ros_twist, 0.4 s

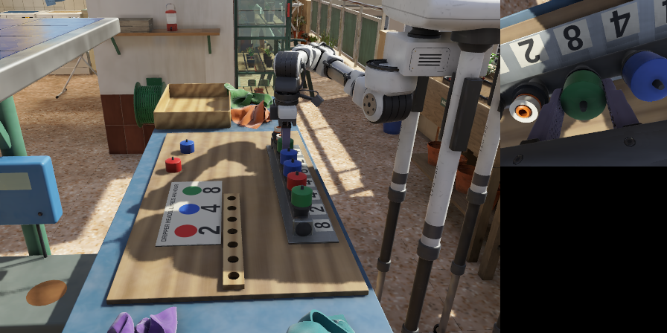R 513 19 103, 0 0 -100, -3 100 0, 45. Base. Camera 576 1125 548, 3 -91 -42, -100 -3 0

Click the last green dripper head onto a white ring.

twist: {linear: {x: -0.002, y: -0.002, z: -0.042}, angular: {x: 0.00, y: 0.00, z: 0.00}}
gripper: {position: 0.035}
cmd_vel: {linear: {x: 0.000, y: 0.000}, angular: {z: 0.000}}
